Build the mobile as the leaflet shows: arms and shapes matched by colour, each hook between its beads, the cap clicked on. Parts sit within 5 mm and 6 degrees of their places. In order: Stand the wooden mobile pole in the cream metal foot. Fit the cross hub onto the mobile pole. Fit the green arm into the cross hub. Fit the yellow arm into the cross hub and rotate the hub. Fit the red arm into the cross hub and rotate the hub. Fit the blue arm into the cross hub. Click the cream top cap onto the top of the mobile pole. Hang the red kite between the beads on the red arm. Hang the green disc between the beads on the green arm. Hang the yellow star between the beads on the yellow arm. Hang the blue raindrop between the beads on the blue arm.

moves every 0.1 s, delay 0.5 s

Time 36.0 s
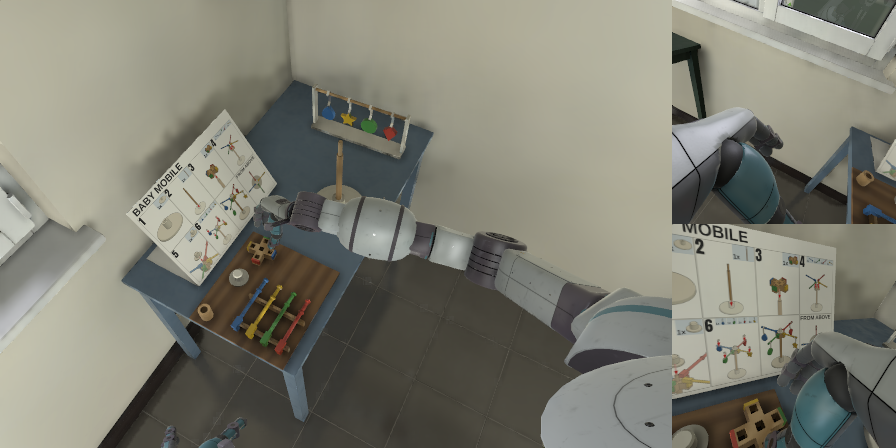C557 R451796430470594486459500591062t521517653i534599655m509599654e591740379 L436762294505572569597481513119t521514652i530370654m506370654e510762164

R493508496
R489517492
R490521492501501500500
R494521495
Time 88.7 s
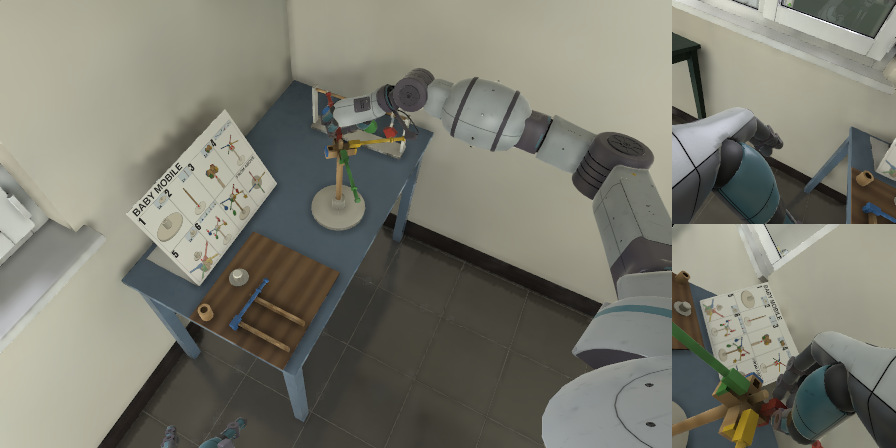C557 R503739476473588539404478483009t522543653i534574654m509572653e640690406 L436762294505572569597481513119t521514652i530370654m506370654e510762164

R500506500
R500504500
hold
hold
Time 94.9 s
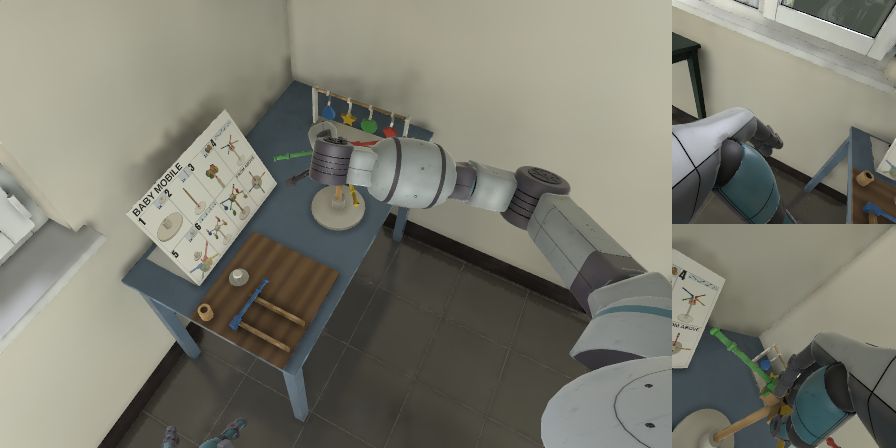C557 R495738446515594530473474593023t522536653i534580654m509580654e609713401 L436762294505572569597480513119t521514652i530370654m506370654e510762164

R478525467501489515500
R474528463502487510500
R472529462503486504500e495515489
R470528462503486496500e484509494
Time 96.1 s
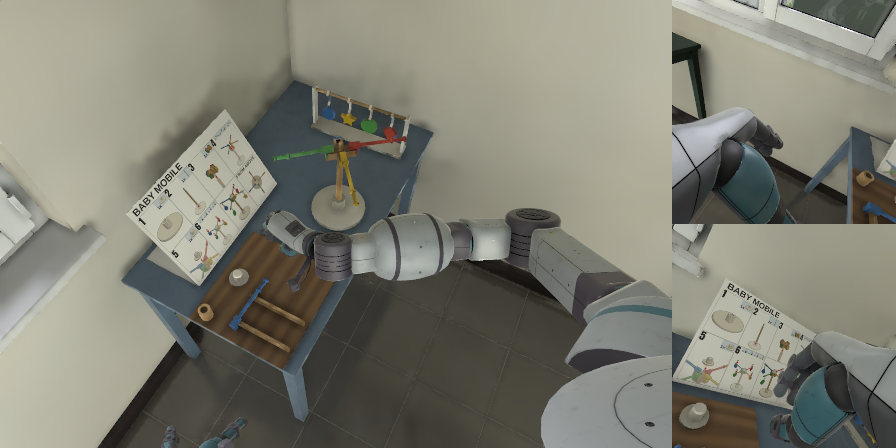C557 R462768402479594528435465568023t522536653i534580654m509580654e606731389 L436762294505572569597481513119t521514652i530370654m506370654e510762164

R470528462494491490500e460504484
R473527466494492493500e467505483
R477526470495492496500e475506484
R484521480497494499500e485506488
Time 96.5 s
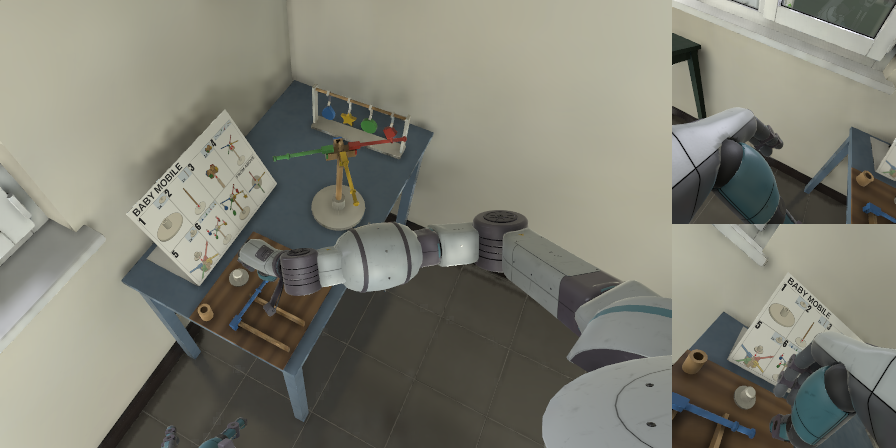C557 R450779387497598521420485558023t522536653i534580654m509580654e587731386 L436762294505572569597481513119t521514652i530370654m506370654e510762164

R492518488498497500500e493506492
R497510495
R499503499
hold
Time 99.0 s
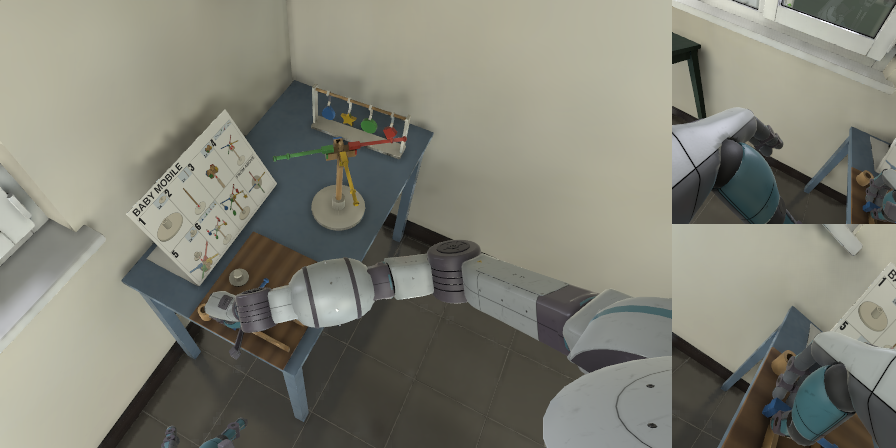C557 R434805368506599512413500549012t522542653i533575654m509573654e567738372 L436762294505572569597481513119t521514652i530370654m506370654e510762164

Rt502520493i499490497
R501500501m500491496
R501488501
R501472502e500489510
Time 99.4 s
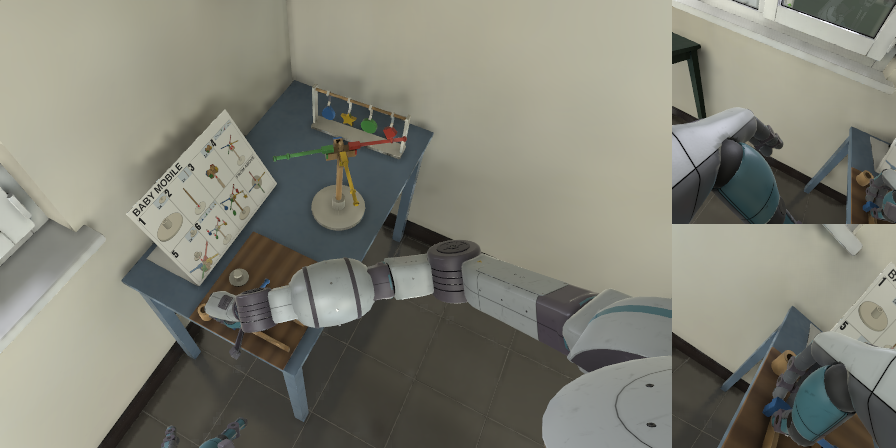C557 R434805368506599512413499549010t522543653i533574654m509573654e567738372 L436762294505572569597481513119t521514652i530370654m506370654e510762164

R503458506500499500500e503483517
R509453511500497500500t501519494i498491497e509481521
R516455519500496499500t501518494e518481525
R521455526499495500500e523479528
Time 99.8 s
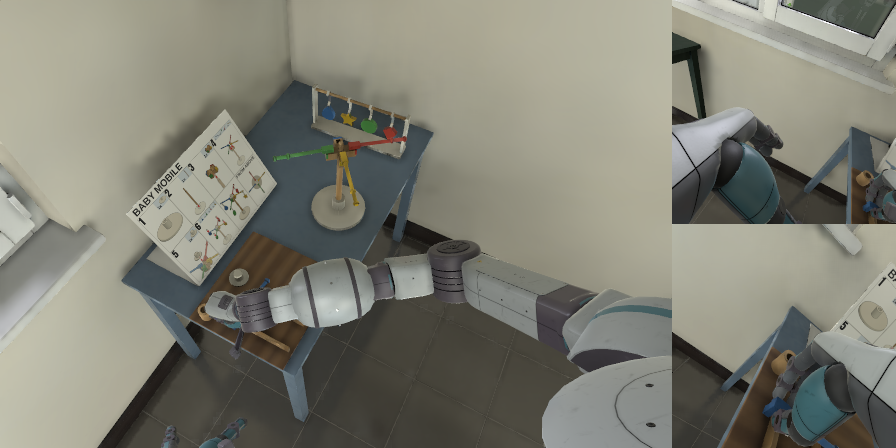C557 R434803368506599512413500549010t522543653i534574654m509573654e568738373 L436762294505572569597480513119t521514652i530370654m506370654e510762164

R523458530499494500500m499492496e527478528
R524459532499493499500e528476527
R525459532500493499500e528475525
R526461532500492500500e530475524
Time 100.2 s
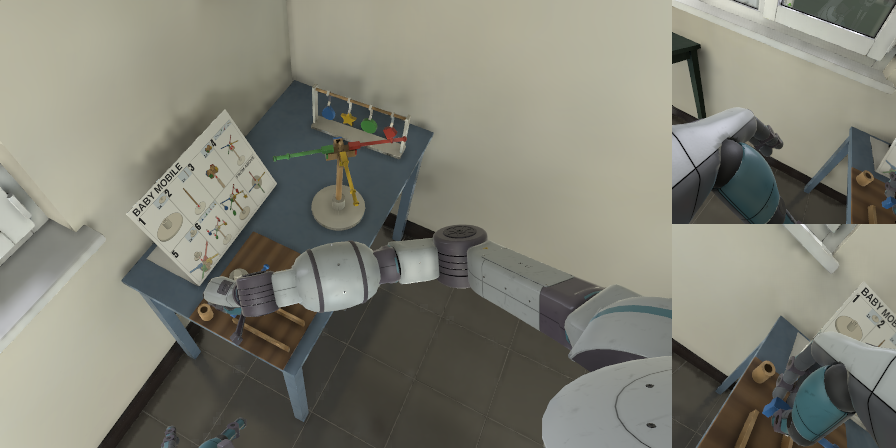C557 R438785373505599513411499546010t521543653i533574654m509573654e572730381 L436762294505572569597481513119t521514652i530370654m506370654e510762164

R525462533499492500500
R526461534499492500500
R526462535499492500500
R526464536499492500500
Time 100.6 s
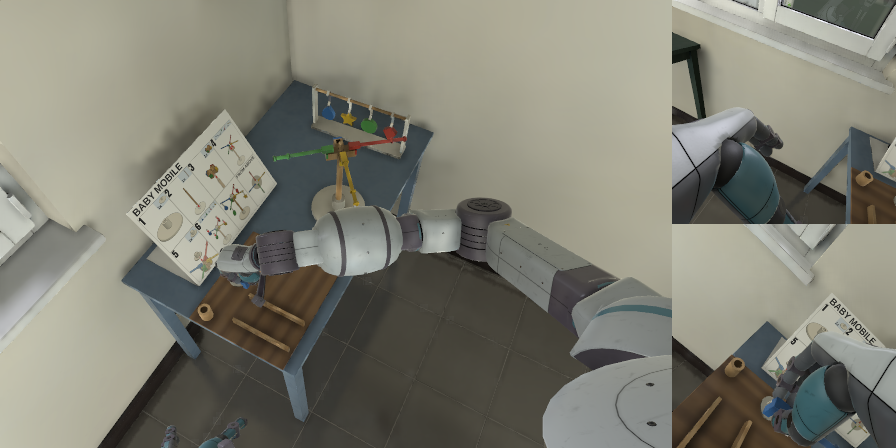C557 R448767386504599513407499537011t521543653i533574654m509573654e584721393 L436762294505572569597481513119t521514652i530370654m506370654e510762164

R526466537499491500500
R526467539500491500500e528473513
R527470541500491500500e527474511
R527472542499491500500e526478509
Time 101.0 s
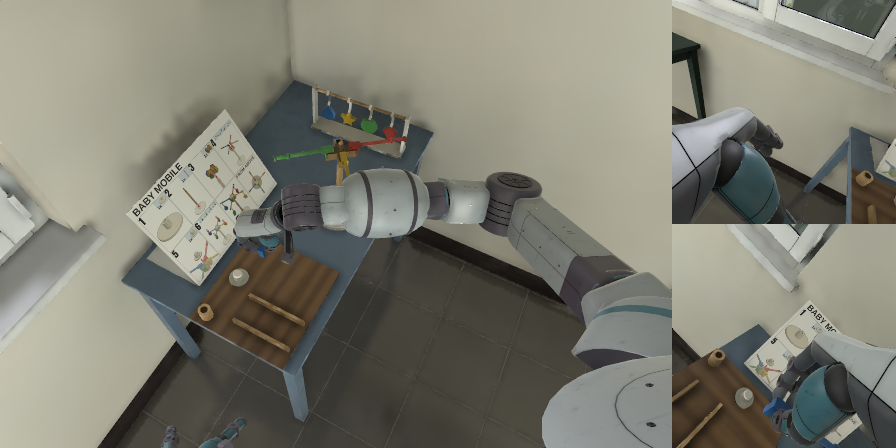C557 R459751400502599514403498526011t521543653i533574654m509573654e597710401 L436762294505572570597480513119t521514652i530370654m506370654e510762164

R527478544499491500500e523482506
R526482546500491500500e520484505
R525484548500491501500
R526490549499492500500
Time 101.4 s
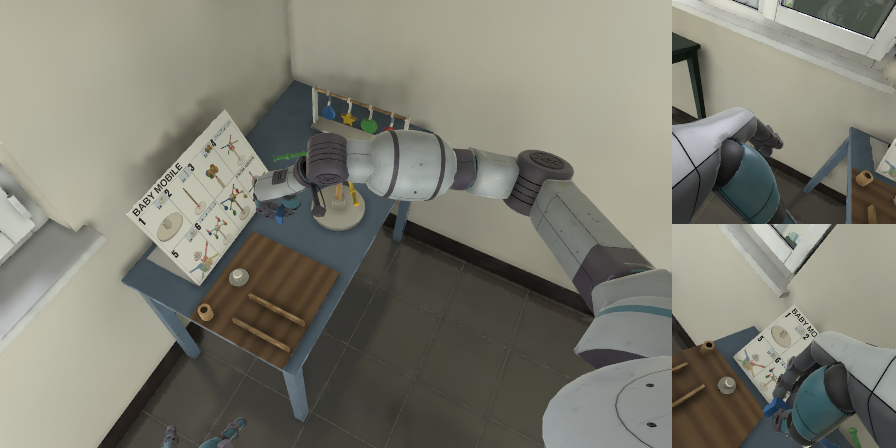C557 R470738416500599514401498513011t521543653i533574654m509573654e609700406 L436762294505572569597481513119t521514652i530370654m506370654e510762164

R526491550500492500500
R525494550500492500500
R525499549500493500500
R525501549500493500500
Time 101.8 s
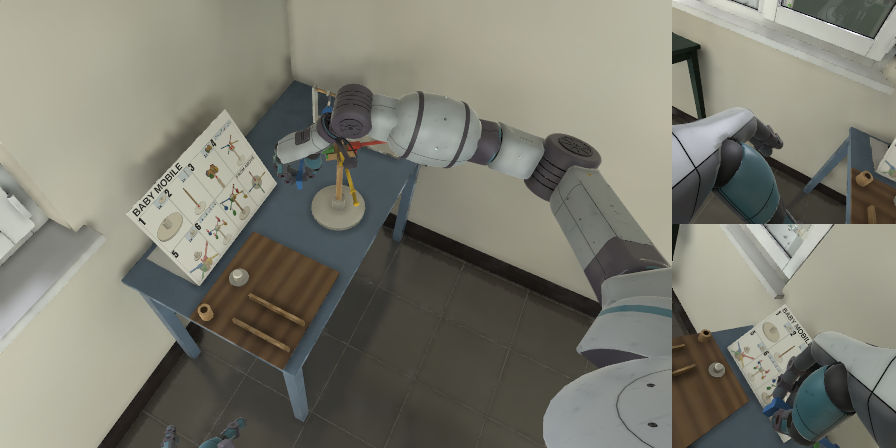C557 R481730435498599514400498499011t521543653i533574654m509573654e618693408 L436762294505572569597480513119t521514652i530370654m506370654e510762164

R524504545500494500500e495494502
R521508539500495500500
R515510528501496500500
R509511516
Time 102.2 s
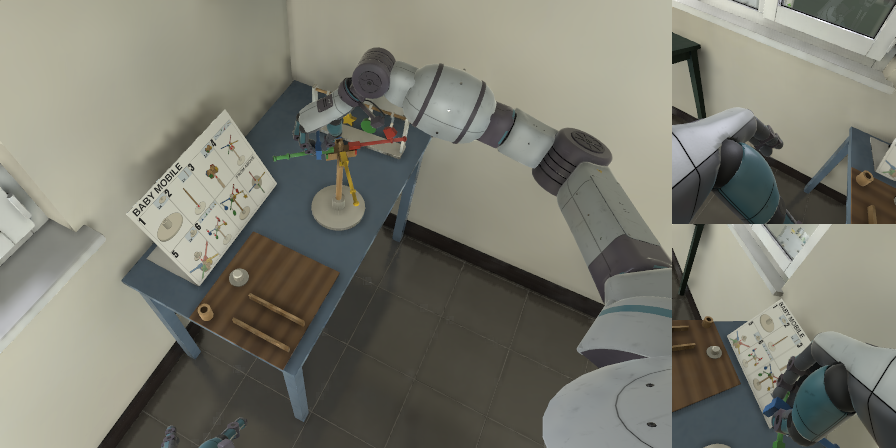C557 R492727457496599513401498487011t521543653i533574654m509573654e620691409 L436762294505572569597481513119t521514652i530370654m506370654e510762164

R504507507501499499500
hold
hold
hold
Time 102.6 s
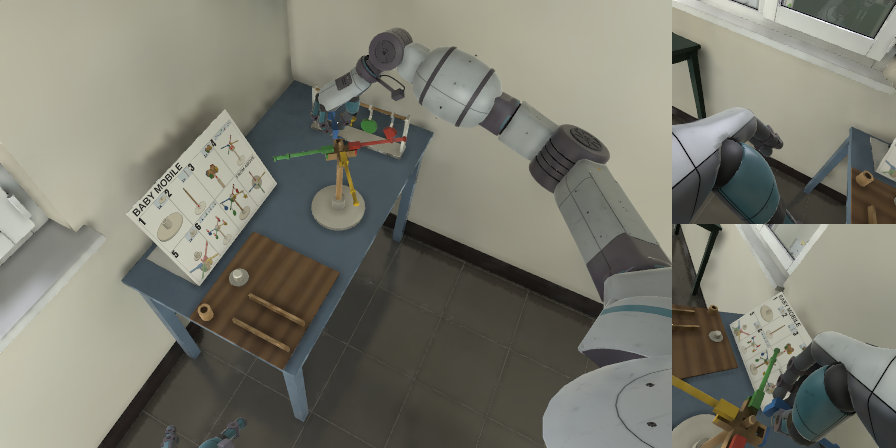C557 R501730473494599512402497479011t521543653i533574654m509573654e618690409 L436762294505572569597481513119t521514652i530370654m506370654e510762164

R500501500
R501502500501499500500
R501503499502499500500
R501504499502499500500
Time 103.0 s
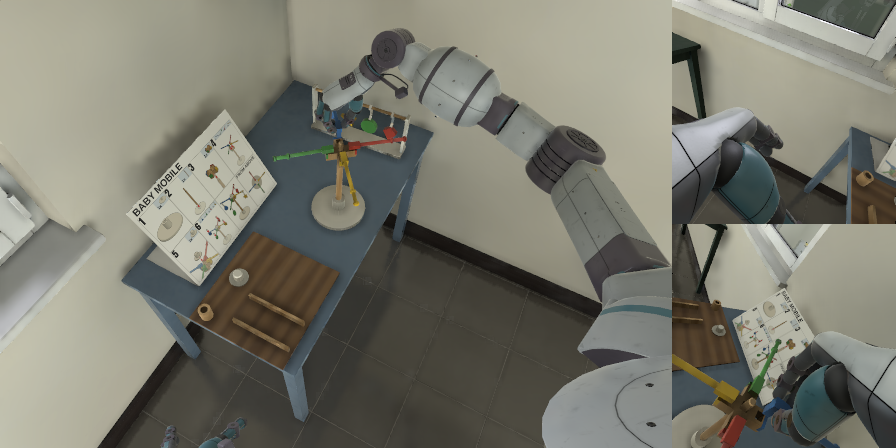C557 R502732475495599513402498478011t521543653i533574654m509573654e617690409 L436762294505572569597481513119t521514652i530370654m506370654e510762164

R501504499502499500500
R501504499502498500500
R500504499
R500505499
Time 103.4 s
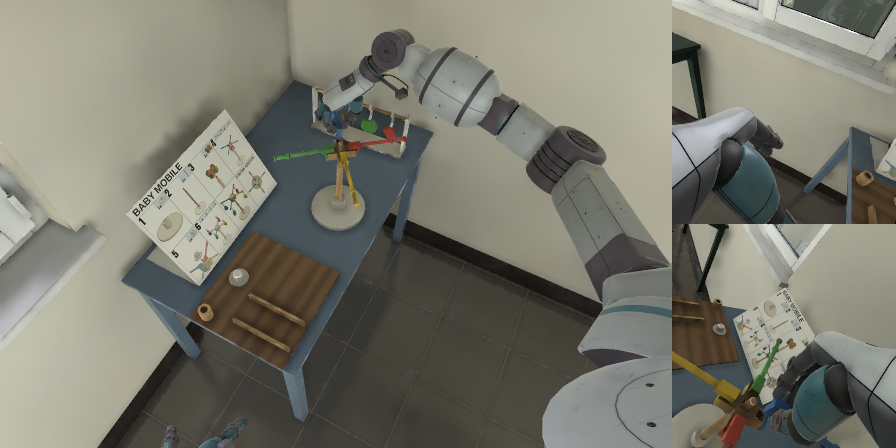C557 R502733475495599514403498477011t521543653i533574654m509573654e618690409 L436762294505572569597481513119t521514652i530370654m506370654e510762164

R500505500
R500505501
R499504501t500518494m499491496
R498504501
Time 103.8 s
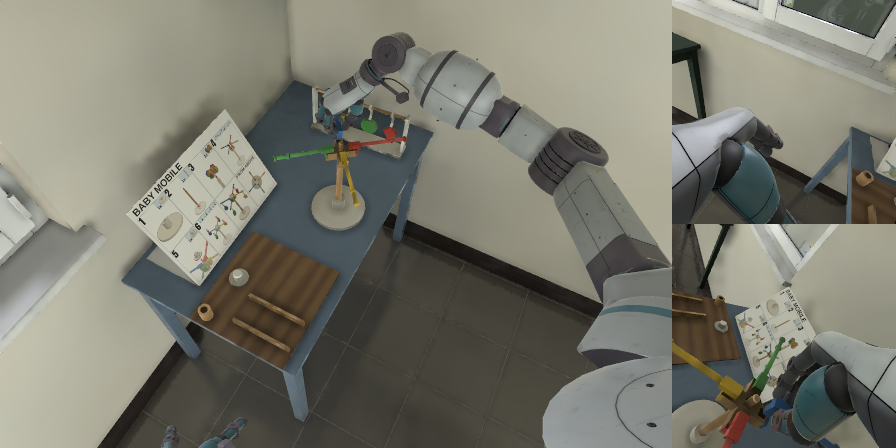C557 R502734475495598517403499475011t521543653i533574654m509573654e619691409 L436762294505572569597481513119t521514652i530370654m506370654e510762164

R498504501
R498504501
R499504501
R500504500
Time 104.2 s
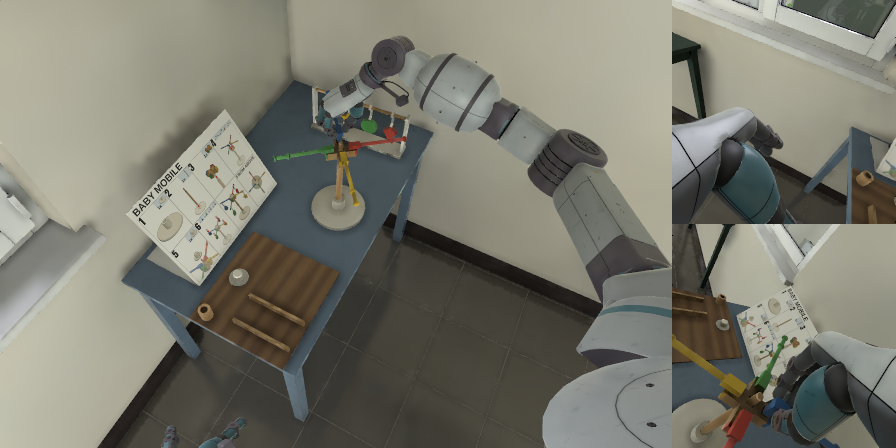C557 R502736475495598516403499475011t521543653i533574654m509573654e618692409 L436762294505572569597481513119t521514652i530370654m506370654e510762164

R500504500
R501504500
R501504499
R500505499
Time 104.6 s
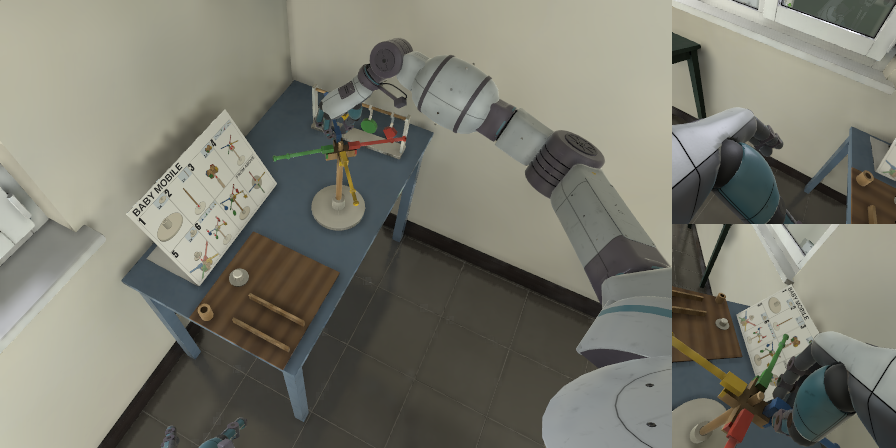C557 R501738475495598516403499475010t521543653i533574654m509573654e617693409 L436762294505572569597481513119t521514652i530370654m506370654e510762164

R500505500
R500505501
R500504500
R500504500
